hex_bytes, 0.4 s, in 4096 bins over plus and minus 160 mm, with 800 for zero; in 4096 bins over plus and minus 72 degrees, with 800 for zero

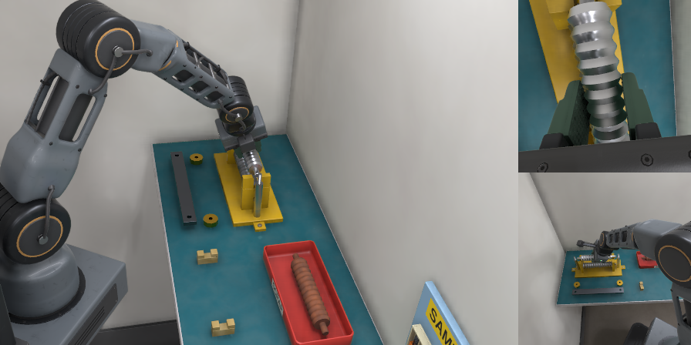R 21 781 1138, 19 87 45, 93 -31 21, 33. Camera 898, 4 60 80, 100 -6 0

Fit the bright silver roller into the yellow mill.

7CF7E6873800800800D83
